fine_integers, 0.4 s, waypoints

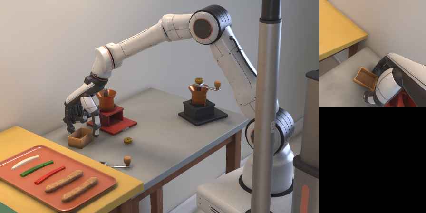R 651 307 33, -21 4 -98, 87 45 -17, 47, tips 21 19 176, 22 114 178, 9 62 105, -14 57 94, -30 56 84. Camera -890 1081 866, 74 -53 -40, -59 -80 -3
65133,30699,3348,-15398,-24986,1159,4721,2114,1928,17607,2162,11358,17781,892,6200,10528,-1410,5667,9367,-3020,5565,8431

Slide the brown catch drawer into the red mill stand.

65246,30719,3412,-15399,-24985,1155,3678,2114,2691,17610,2163,10590,17784,891,6198,10577,-1449,5619,9303,-3025,5594,8389
